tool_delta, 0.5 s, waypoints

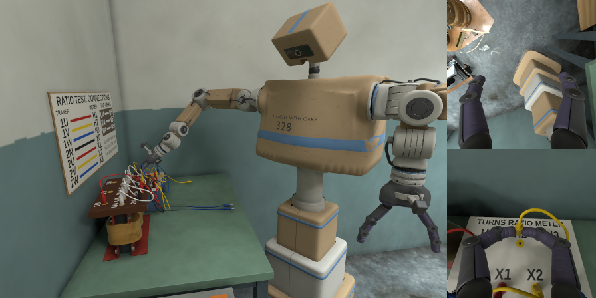R -438 378 1131, -77 63 -11, -14 0 99, 7, tips 0 -16 130, 0 7 132. L 391 349 498, 0 100 0, -96 0 28, 126, tips 0 75 146, 0 -74 147. Base. Camera 531, -1 23 97, 100 3 0

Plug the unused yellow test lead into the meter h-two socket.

R498500502500500500493t500510494i500487491 L500500500 B500500500
